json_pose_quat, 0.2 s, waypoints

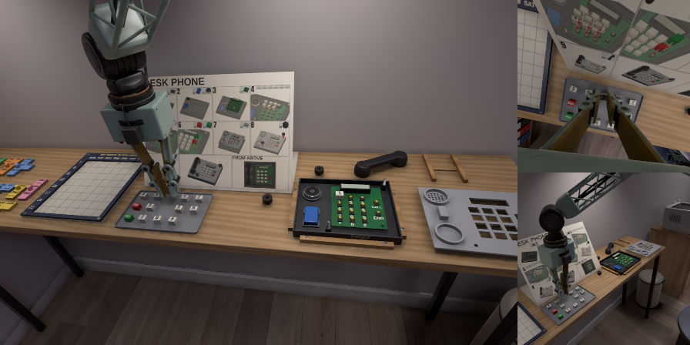R 868 -605 48, 0 0 -100, -100 -9 0, 17. Camera 480 -83 520, 21 -77 -61, -98 -18 -11
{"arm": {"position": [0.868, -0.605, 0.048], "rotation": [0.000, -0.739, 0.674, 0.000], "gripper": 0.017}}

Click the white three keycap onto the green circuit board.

{"arm": {"position": [0.852, -0.606, 0.085], "rotation": [0.000, -0.739, 0.674, 0.001], "gripper": 0.000}}
